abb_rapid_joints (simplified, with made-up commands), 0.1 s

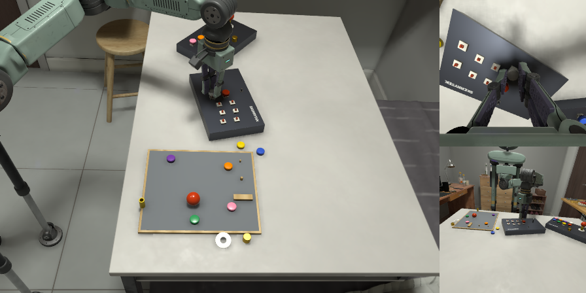R joints -56 102 84 87 78 96 109, 774 109 72, 0 0 -100, -63 78 0, 20. Torso joints 575. Camera 649 -707 789, 13 64 -76, 99 -11 7
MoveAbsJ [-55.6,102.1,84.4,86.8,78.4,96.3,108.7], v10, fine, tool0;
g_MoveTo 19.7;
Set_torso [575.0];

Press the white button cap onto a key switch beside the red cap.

MoveAbsJ [-55.7,101.6,84.7,87.1,78.8,95.8,108.5], v40, fine, tool0;
g_MoveTo 10.3;
